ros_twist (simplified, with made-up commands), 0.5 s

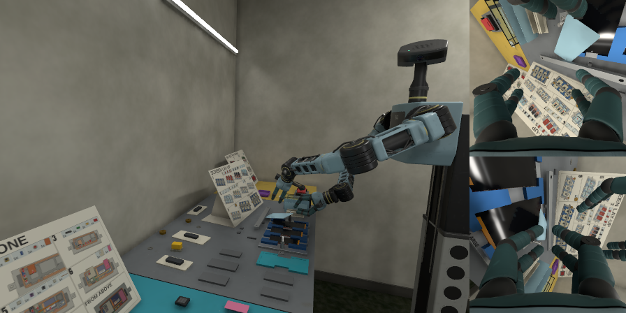R 492 4 102, 88 -9 -47, 47 -2 88, 12, tips 19 -14 131, 19 14 131, -19 14 131, -19 -14 131. L 581 4 173, 27 -67 -69, 25 74 -62, 83, tips 18 49 131, 19 -49 131, -19 -49 131, -19 49 131. Base. Camera 430 1224 521, 30 -94 -15, -95 -31 2

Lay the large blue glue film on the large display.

right_twist: {linear: {x: 0.044, y: -0.001, z: -0.049}, angular: {x: 0.02, y: 0.00, z: -0.03}}
right_gripper: {position: 0.012}
right_thumb: {thumb_x: 0.000, thumb_y: 0.000, thumb_z: 0.000}
right_index: {index_x: 0.000, index_y: 0.000, index_z: 0.000}
right_middle: {middle_x: 0.000, middle_y: 0.000, middle_z: 0.000}
right_ring: {ring_x: 0.000, ring_y: 0.000, ring_z: 0.000}
left_twist: {linear: {x: 0.000, y: 0.001, z: 0.000}, angular: {x: 0.00, y: 0.00, z: 0.00}}
left_gripper: {position: 0.083}
left_thumb: {thumb_x: 0.000, thumb_y: 0.000, thumb_z: 0.000}
left_index: {index_x: 0.000, index_y: 0.000, index_z: 0.000}
left_middle: {middle_x: 0.000, middle_y: 0.000, middle_z: 0.000}
left_ring: {ring_x: 0.000, ring_y: 0.000, ring_z: 0.000}
cmd_vel: {linear: {x: 0.000, y: 0.000}, angular: {z: 0.000}}
